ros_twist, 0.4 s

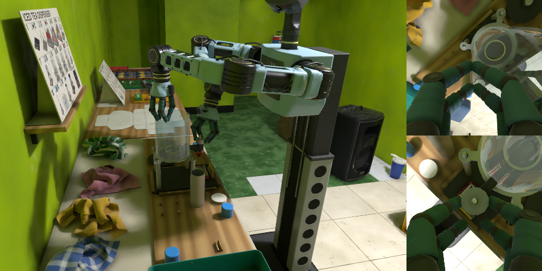R 372 -29 969, 26 27 -93, 71 -70 0, 30, tips 19 -22 131, 19 24 131, -19 17 129, -19 -18 129. L 540 32 1099, 0 1 -100, -66 -75 -1, 0, tips 18 3 131, 19 -8 132, -19 -7 131, -19 5 131. Base. Camera 640 1082 1484, -21 -89 -40, -97 23 2

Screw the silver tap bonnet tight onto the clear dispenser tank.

right_twist: {linear: {x: -0.005, y: 0.038, z: -0.001}, angular: {x: -0.01, y: 0.01, z: -2.07}}
right_gripper: {position: 0.014}
right_thumb: {thumb_x: 0.000, thumb_y: 0.020, thumb_z: -0.007}
right_index: {index_x: 0.000, index_y: -0.026, index_z: -0.011}
right_middle: {middle_x: 0.000, middle_y: -0.021, middle_z: -0.005}
right_ring: {ring_x: 0.000, ring_y: 0.022, ring_z: -0.009}
left_twist: {linear: {x: 0.000, y: 0.000, z: 0.000}, angular: {x: 0.00, y: 0.00, z: 0.00}}
left_gripper: {position: 0.000}
left_thumb: {thumb_x: 0.000, thumb_y: 0.000, thumb_z: 0.000}
left_index: {index_x: 0.000, index_y: 0.000, index_z: 0.000}
left_middle: {middle_x: 0.000, middle_y: 0.000, middle_z: 0.000}
left_ring: {ring_x: 0.000, ring_y: 0.000, ring_z: 0.000}
cmd_vel: {linear: {x: 0.000, y: 0.000}, angular: {z: 0.000}}
